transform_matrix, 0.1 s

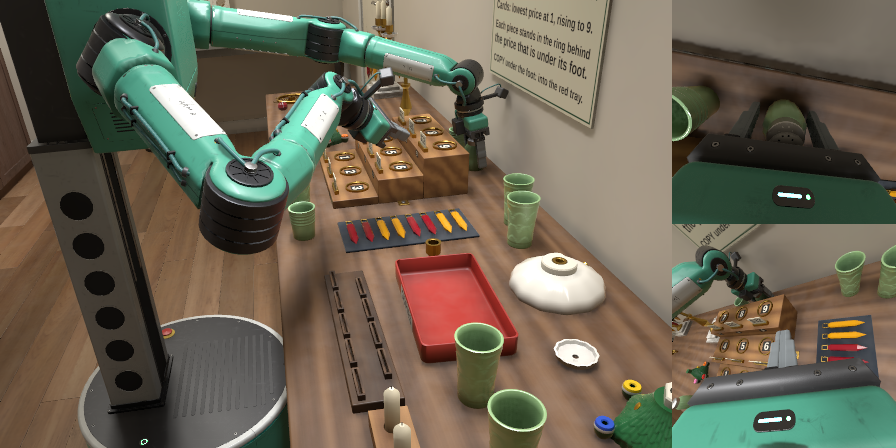R 561 -158 948, 74 42 -52, 25 -90 -36, 0. L 808 67 788, 18 -1 -98, 0 -100 1, 70. Base. Camera 304 -1229 1313, 9 89 -46, 99 -14 -6
right matrix: 0.620 0.253 0.743 0.561 -0.132 -0.899 0.417 -0.158 0.774 -0.356 -0.524 0.948; gripper: 0.000
left matrix: 0.984 -0.004 0.176 0.808 -0.003 -1.000 -0.006 0.067 0.176 0.006 -0.984 0.788; gripper: 0.070
base: 0.000 0.000 0.000

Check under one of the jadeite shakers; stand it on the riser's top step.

left matrix: 0.985 -0.005 0.174 0.807 -0.004 -1.000 -0.005 0.067 0.174 0.005 -0.985 0.788; gripper: 0.038
